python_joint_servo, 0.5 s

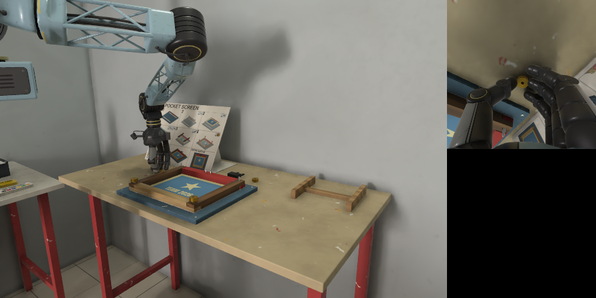R joints 13 92 61 104 79 -63 -137, 579 334 25, 2 1 -100, 62 78 2, 20, tips 0 -21 176, 30 17 177, 0 23 178, -30 16 177. Torso joints 779. Camera 168 -948 433, 48 84 -25, 86 -50 -2
arm.servo_j([0.231, 1.610, 1.072, 1.809, 1.373, -1.093, -2.399])
arm.gripper.move(0.020)
arm.move_thumb(0.000, -0.021, 0.176)
arm.move_index(0.030, 0.017, 0.177)
arm.move_middle(0.000, 0.023, 0.178)
arm.move_ring(-0.030, 0.016, 0.177)
torso.move(0.779)

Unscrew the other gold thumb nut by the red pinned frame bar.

arm.servo_j([0.233, 1.610, 1.071, 1.811, 1.371, -1.092, -2.399])
arm.gripper.move(0.022)
arm.move_thumb(0.000, -0.022, 0.176)
arm.move_index(0.030, 0.018, 0.178)
arm.move_middle(0.000, 0.024, 0.178)
arm.move_ring(-0.030, 0.017, 0.178)
